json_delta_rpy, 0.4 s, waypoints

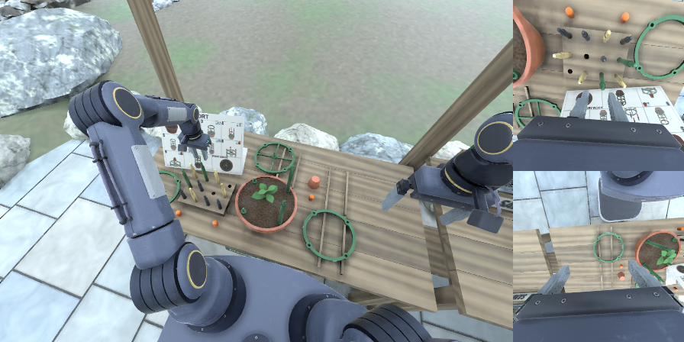R 321 -259 483, 0 0 -100, 0 100 0, 110. L 513 403 226, 0 -1 -100, 0 100 -1, 36. Base. Camera 42 21 900, 56 16 -81, 28 -96 0

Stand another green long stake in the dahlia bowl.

{"right": {"position": {"x": 0.0, "y": -0.2, "z": -0.1}}, "left": {"position": {"x": 0.1, "y": 10.1, "z": -27.0}, "rotation": {"roll": 0.3, "pitch": -0.1, "yaw": 0.1}}, "base": {"forward": 0.0, "left": 0.1, "turn_left": 0.0}}
